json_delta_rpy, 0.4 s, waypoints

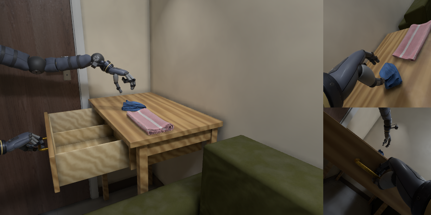R 339 72 698, 67 23 -70, 66 23 71, 2, tips 17 38 123, 23 58 126, 8 52 126, -10 42 56, -22 41 51. L 778 164 917, 26 -16 -95, -80 51 -30, 54, tips 15 -13 125, 24 -81 125, 6 -82 125, -10 -40 66, -21 -39 60. Base. Camera 469 -963 1144, 40 87 -28, 91 -42 0

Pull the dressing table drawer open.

{"right": {"position": {"x": -5.0, "y": 1.5, "z": 2.7}, "rotation": {"roll": 0.1, "pitch": -0.1, "yaw": 0.4}, "grip": 0.25, "thumb": {"thumb_x": -1.3, "thumb_y": -14.9, "thumb_z": 1.0}, "index": {"index_x": -0.2, "index_y": 12.6, "index_z": -0.7}, "middle": {"middle_x": 1.9, "middle_y": 18.2, "middle_z": -1.2}, "ring": {"ring_x": 0.0, "ring_y": 0.0, "ring_z": 3.0}, "little": {"little_x": 0.0, "little_y": -1.0, "little_z": 2.0}}, "left": {"position": {"x": -1.1, "y": 0.1, "z": 0.9}, "rotation": {"roll": 0.0, "pitch": 0.0, "yaw": 0.1}, "thumb": {"thumb_x": 0.1, "thumb_y": 0.2, "thumb_z": 0.0}, "index": {"index_x": 0.0, "index_y": -0.2, "index_z": 0.0}, "middle": {"middle_x": 0.0, "middle_y": -0.1, "middle_z": 0.0}, "little": {"little_x": 0.6, "little_y": -0.1, "little_z": -0.5}}, "base": {"forward": 0.2, "left": 0.0, "turn_left": 0.0}}
